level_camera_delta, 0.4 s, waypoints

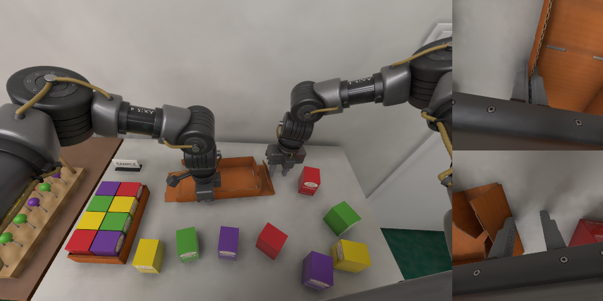R 180 560 417, -6 100 0, 99 6 9, 36. L -59 564 323, 1 100 1, -9 -1 100, 1. Base. Head -10 47. Camera 582, 0 73 68, 100 0 0

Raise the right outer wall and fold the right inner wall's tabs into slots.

R499511501500500494501 L500512500499501501499 B500500500
